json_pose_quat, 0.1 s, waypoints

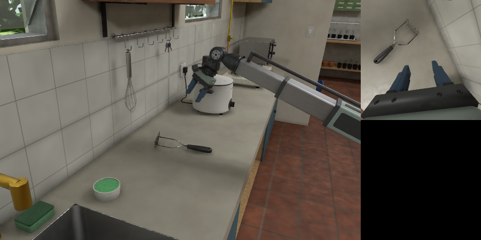R 623 -700 230, 38 -27 -89, 36 -84 40, 56. Camera 1168 438 627, -36 -85 -38, -93 38 3
{"arm": {"position": [0.623, -0.700, 0.230], "rotation": [0.177, 0.946, 0.218, 0.160], "gripper": 0.056}}

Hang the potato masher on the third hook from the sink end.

{"arm": {"position": [0.636, -0.668, 0.202], "rotation": [0.097, 0.982, 0.102, 0.124]}}
